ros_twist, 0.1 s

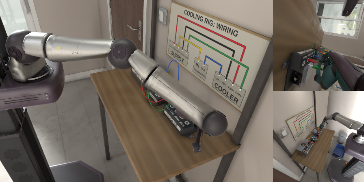R 643 -176 101, 60 59 -55, -70 72 0, 0, tips 17 35 106, 19 56 108, 6 45 63, -10 43 56, -22 42 51. Base. Camera 269 -743 660, 20 79 -58, 97 -25 0

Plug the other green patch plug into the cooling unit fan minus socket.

twist: {linear: {x: 0.007, y: -0.007, z: -0.018}, angular: {x: 0.00, y: 0.00, z: 0.00}}
gripper: {position: 0.000}
thumb: {thumb_x: 0.007, thumb_y: -0.017, thumb_z: 0.012}
index: {index_x: 0.004, index_y: 0.020, index_z: 0.012}
middle: {middle_x: 0.000, middle_y: 0.000, middle_z: 0.000}
ring: {ring_x: 0.000, ring_y: 0.000, ring_z: 0.000}
little: {little_x: 0.000, little_y: 0.000, little_z: 0.000}
cmd_vel: {linear: {x: 0.000, y: 0.000}, angular: {z: 0.00}}
